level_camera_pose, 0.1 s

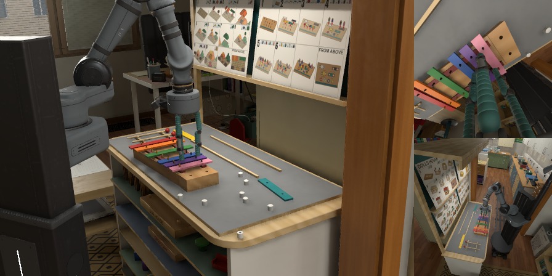R -85 491 1384, 1 100 1, 56 0 -83, 53. Base. Camera 586, -1 31 95, 100 4 0
R479623596501600501556500417053 B500500500

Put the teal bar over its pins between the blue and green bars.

R483622594500600500566500425053
